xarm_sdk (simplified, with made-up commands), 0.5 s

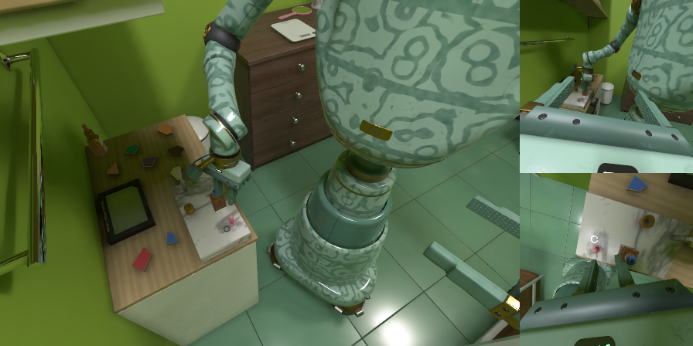R 335 -249 121, 18 1 -98, 7 -100 0, 30. L 316 159 381, -27 -96 -7, -95 28 -12, 110. Base. Camera 584 51 676, -51 -38 -77, -60 80 -1
right.set_servo_cartesian([335.4, -248.7, 121.0, -179.9, -10.1, 4.1])
right.set_gripper_position(235)
left.set_servo_cartesian([316.0, 158.7, 380.9, -120.5, -82.1, -165.4])
left.set_gripper_position(850)
base.move(0.0, 0.0, 0.0)

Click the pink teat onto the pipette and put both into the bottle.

right.set_servo_cartesian([338.6, -224.3, 95.4, -179.8, -16.6, 3.3])
left.set_servo_cartesian([316.2, 158.9, 380.8, -120.4, -82.1, -165.5])
